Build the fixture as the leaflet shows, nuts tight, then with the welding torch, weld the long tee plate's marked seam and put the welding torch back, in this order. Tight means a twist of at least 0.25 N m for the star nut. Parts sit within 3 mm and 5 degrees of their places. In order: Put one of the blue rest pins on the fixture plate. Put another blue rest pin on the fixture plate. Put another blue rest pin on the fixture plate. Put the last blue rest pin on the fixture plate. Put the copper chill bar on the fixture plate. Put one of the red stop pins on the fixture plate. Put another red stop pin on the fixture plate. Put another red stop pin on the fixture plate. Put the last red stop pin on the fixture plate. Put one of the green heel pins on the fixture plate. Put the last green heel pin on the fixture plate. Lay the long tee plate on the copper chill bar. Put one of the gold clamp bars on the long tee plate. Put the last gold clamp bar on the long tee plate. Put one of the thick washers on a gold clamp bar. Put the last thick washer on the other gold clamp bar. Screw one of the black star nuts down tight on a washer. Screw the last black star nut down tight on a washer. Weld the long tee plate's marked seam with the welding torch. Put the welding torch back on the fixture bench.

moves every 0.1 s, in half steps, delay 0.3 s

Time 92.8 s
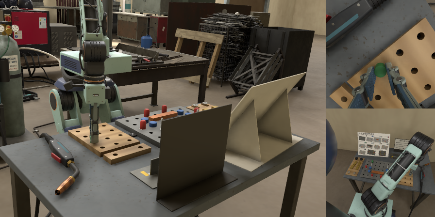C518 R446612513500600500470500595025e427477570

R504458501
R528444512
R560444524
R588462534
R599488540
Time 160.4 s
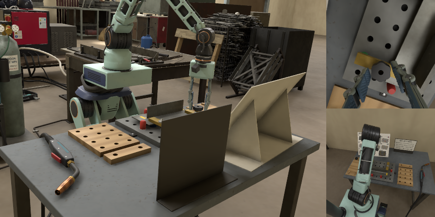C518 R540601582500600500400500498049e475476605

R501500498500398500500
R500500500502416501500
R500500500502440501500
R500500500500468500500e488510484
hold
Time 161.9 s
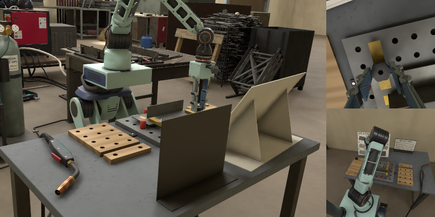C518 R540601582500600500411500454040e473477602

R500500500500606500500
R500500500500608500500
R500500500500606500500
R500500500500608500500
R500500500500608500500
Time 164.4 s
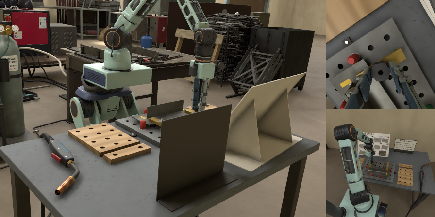C518 R540601582501600500525500403040e499475636

R500502500502604501500
R502502501502584501500
R502502501502556501510e521516521
R502502501500510500508
R500500500500464500500
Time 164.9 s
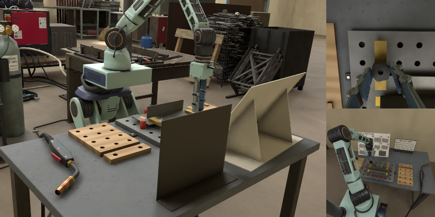C518 R540601582501600500434500425040e504478642

R496500499500426500500
R500500500500404500500
R500500500500394500500
R500498500500392500500
R500500500500392500500
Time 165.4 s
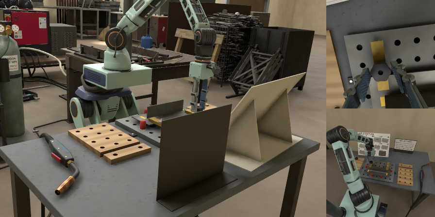C518 R540601582500600500451500413048e503477641

R500500500500394500500
R500500500501394498500
R500500500501396498500
R500500500500394500500
R500500500500394500500
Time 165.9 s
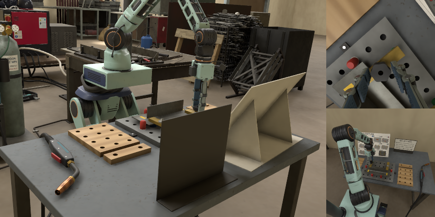C518 R541601582500600500549500413048e497474633

R500500500500392500500
R498500499500394500500
R500500500500392500500
R500500500500394500500
R500500500501396498500
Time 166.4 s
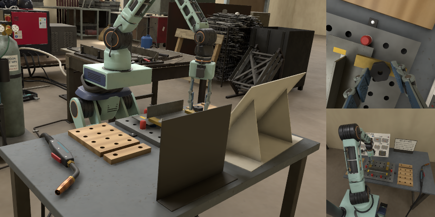C518 R540601582500600500600500504048e492473627

R500500500501394498500
R500500500500394500500
R500500500500392500500
R500500500500394500500
R498500499500394500500
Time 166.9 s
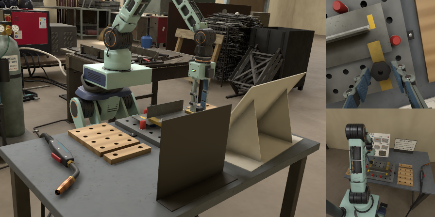C518 R541601582500600500550500587048e487473620

R500500500500394500500
R500500500500392500500
R500500500500394500500
R500500500500392500500
R500500500500394500500
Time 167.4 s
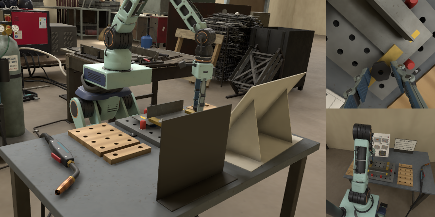C518 R540601582500600500463500593048e482473614

R500500500500394500500
R500500500501394498500
R500500500501394498500
R498500499500394500500
R500500500500394500500
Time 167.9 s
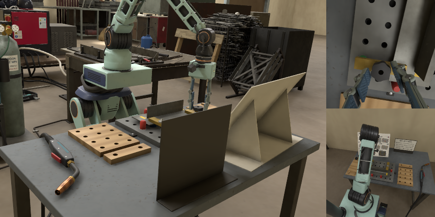C518 R541601582500600500402500518048e476475607

R500502500500394500500
R501500498500396500500
R500500500500416500500
R500500500500440500500
R499502502500468500500e490510485
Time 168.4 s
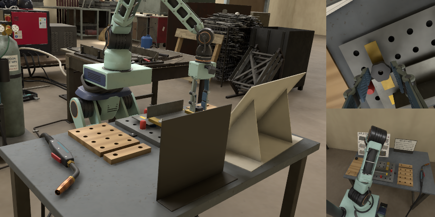C518 R540601582500600500432500427048e471479599

R500500500
hold
hold
R500500500500522500460
R500500500500548500460
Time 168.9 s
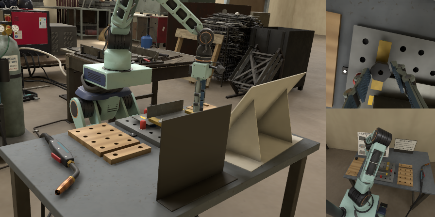C518 R540601582500600500464500407048e469481596

R500500500500576500460
R501500498500596500460
R501500498500606500500
R501500498500606500500
R501500498500608500500
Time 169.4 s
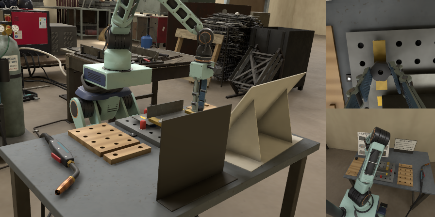C518 R540601582500600500428500431040e472478600

R501500498500606500500
R501500498500606500500
R501500498500608500500
R501500498500606500500
R501500498499606502500
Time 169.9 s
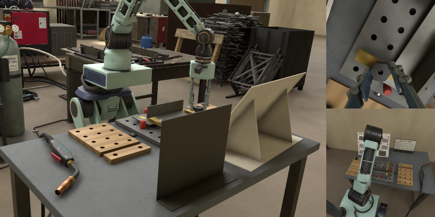C518 R540601582500600501406500533040e477475608

R501500498499606502500
R501500498499608502500
R501500498499606502500
R501500498500608500500
R501500498500606500500
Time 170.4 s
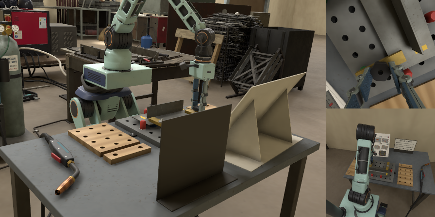C518 R540601582501600500467500594040e482473615

R501500498500608500500
R501500498502608501500
R501500498502608501500
R501500498502604501500
R500500500500606500500
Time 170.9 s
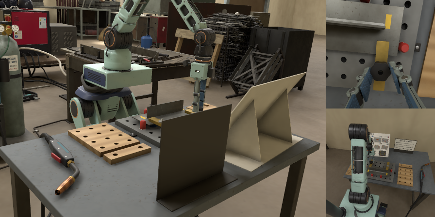C518 R540601582501600500563500578040e487473621

R500500500500608500500
R500500500500606500500
R500500500500608500500
R500500500500608500500
R502500501500606500500
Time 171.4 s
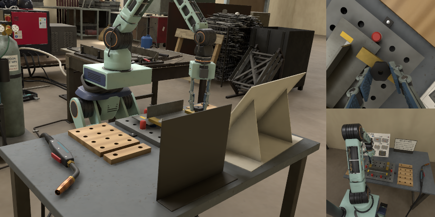C518 R540601582500600500599500489040e492473628

R502500501500606500500
R502500501502606501500
R502500501502608501500
R502500501502606501500
R502500501501606502500
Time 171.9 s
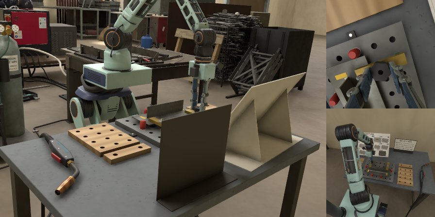C518 R540601582501600500543499410040e498474634

R502500501501606502500
R502500499502602501500
R502500499500582500500
R502500499500556500510e521514521
R502500499500510500509
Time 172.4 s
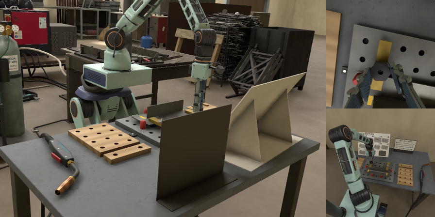C518 R540601582500600500447500415039e504478642

R502500499500464500500
R498500499500426500500
R498502501501402498500
R498500501500390500500
R500500500500390500500
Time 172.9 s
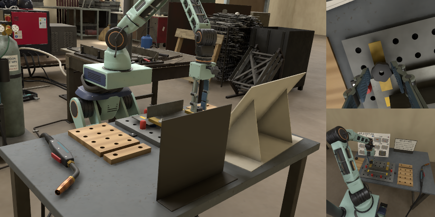C518 R541601582500600499437500423049e505478642

R502500501500388500500
R500500500500390500500
R500498500500390500500
R498500499500392500500
R500500500501390498500
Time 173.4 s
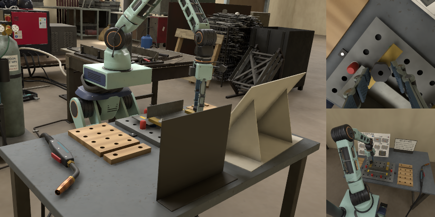C518 R541602582500600500534500406049e498475634

R500500500501390498500
R500500500500390500500
R500500500500390500500
R500500500500390500500
R498500499500392500500
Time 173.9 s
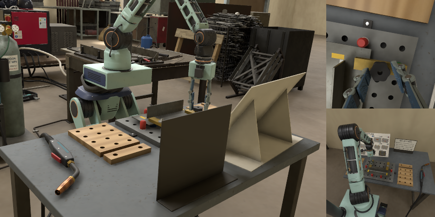C518 R540602582501600500598499481049e492473627

R500500500500390500500
R500500500500390500500
R500500500500390500500
R500500500500390500500
R500500500500390500500
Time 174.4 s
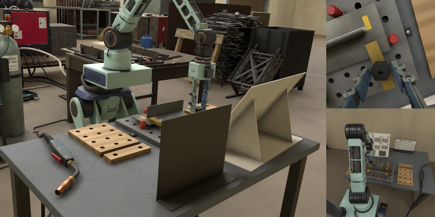C518 R541602582500600500566500575049e487473621

R500500500500388500500
R500500500500388500500
R498500499500392500500
R500500500500390500500
R500500500500390500500
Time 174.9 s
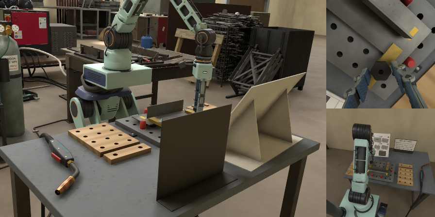C518 R541602582500600500468500595049e482473614

R500500500500390500500
R500500500500392500500
R500502500500390500500
R500500500500392500500
R500500500500390500500
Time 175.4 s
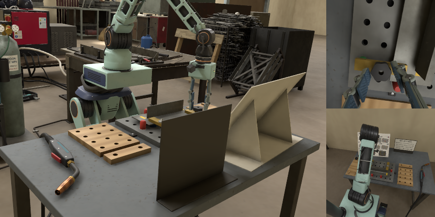C518 R541601582500600500402500521049e477475607

R500500500500392500500
R500500500500412500500
R500500500502438501500
R500500500502468501500
hold
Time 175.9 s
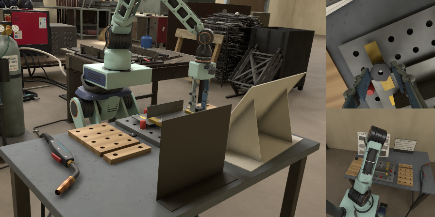C518 R541602582500600499435500424049e471479599

hold
hold
hold
R500500500500520500460
R500500500500546500460
R500500500500572500460
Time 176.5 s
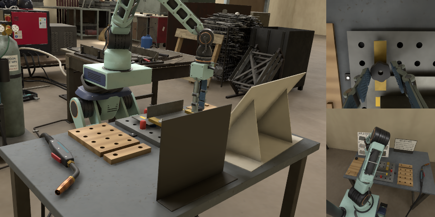C518 R541602582500600500446500416049e471480598

R500500500500588500500
R500500500500596500500
R500500500500598500500
R500500500500600500460
R500500500500600500490
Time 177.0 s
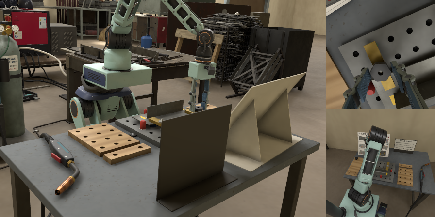C518 R540602582500600500408500460046e474477603

R500500500499598502490
R502500501499600502490
R502500501500598500500
R502500501500600500500
R502500501500600500500
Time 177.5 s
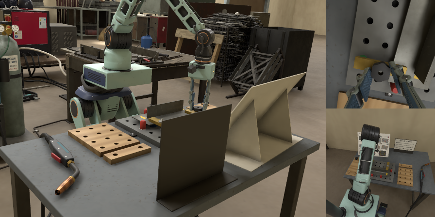C518 R540602582500600500413500550040e479474610

R502500501500600500500
R502500499500600500500
R502500499500600500500
R502500499502600501500
R502500499502598501500
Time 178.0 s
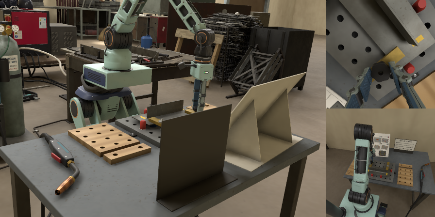C518 R540602582501600500489500599040e484473617

R502500499500598500500
R502500499500600500500
R502500499500602500500
R502500499500600500500
R502500499500600500500
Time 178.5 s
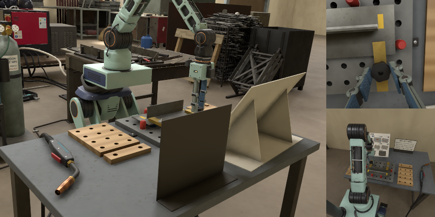C518 R540602582500600500574500568040e489473623

R501500498500600500500
R501500498500600500500
R501500498500600500500
R501500498500598500500
R501500498500596500500
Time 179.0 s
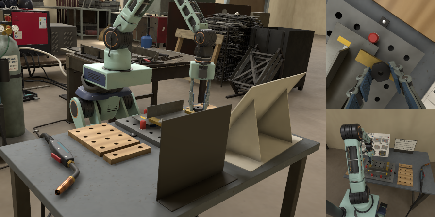C518 R540602582500600500598500480040e494473629

R501500498499578502500
R501500498499560502500
R501500498500552500500
R501500498500550500500
R501500498500548500500
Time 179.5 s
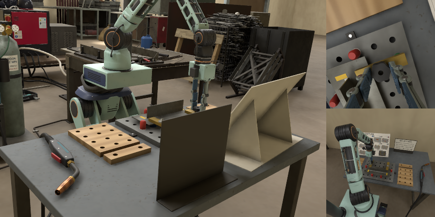C518 R540602582501600500552500414040e498475634

R500500500500548500500
R500500500500548500500
R500500500502548501500
R500500500502548501500
R500500500502550501500
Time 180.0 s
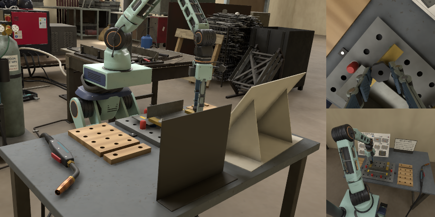C518 R540602582501600500507500400040e500476637

R500500500502550501500
R500500500502548501500
R500500500502550501500
R500500500502548501500
R500500500500536500500
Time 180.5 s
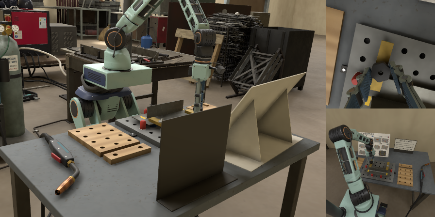C518 R540602582501600500462500407040e503477640

R500500500500526500500
R500500500500520500500
R500500500500496500500
hold
hold
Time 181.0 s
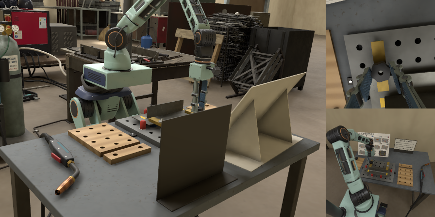C518 R540602582501600500434500425040e505479643

hold
hold
R500500500500496500512
hold
hold
hold
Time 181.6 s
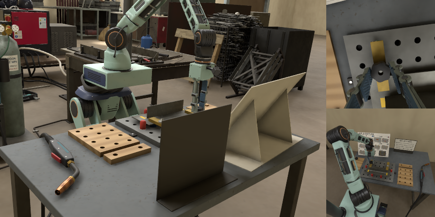C518 R540602582500600500436500423042e505478642

R500496500500496500500
R500482500500478500500
R502466501500456500500
R507456504500434500500
R518454509500418500503
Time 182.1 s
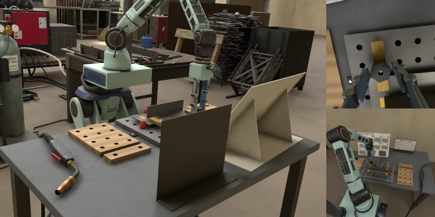C518 R540601582500600500440500420052e504477642

R537468517500412500503
R551482525500410500500
R561494528500412500500
R564498531500410500500
R566502532500410500500
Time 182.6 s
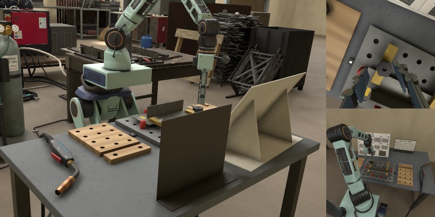C518 R546591585501600500505500400055e498473641

R566500532500410500500
R564500531500412500500
R566500532501410498500
R566500532501410498500
R568500532501408498500
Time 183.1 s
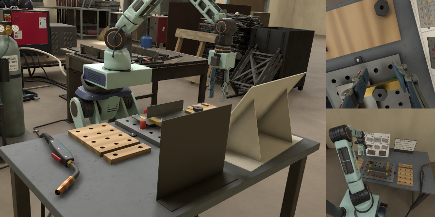C518 R564591593500600500579500438055e503477638

R566502532501410498500
R561506528500412500500
R553512526498410499500
R547524524499416498500
R541546518501444498500
